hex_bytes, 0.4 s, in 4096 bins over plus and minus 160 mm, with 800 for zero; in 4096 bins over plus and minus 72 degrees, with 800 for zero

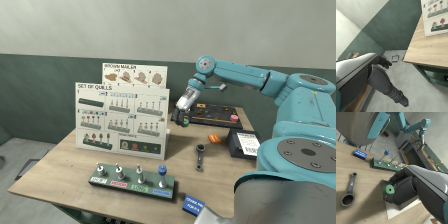R 69 338 393, 0 100 0, -78 0 -63, 24, tips 16 26 124, 24 65 125, 7 65 126. L -465 308 37, 0 100 0, 72 0 -70, 96, tips 15 12 123, 21 -106 124, 4 -106 125. Base. Head -46 36. Camera 1309, 0 59 81, 100 0 0

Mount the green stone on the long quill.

889C756E28067F9521E7F7F57C680B8018288077FD813803800800800800800800000800800800800800800800800800800800800800800
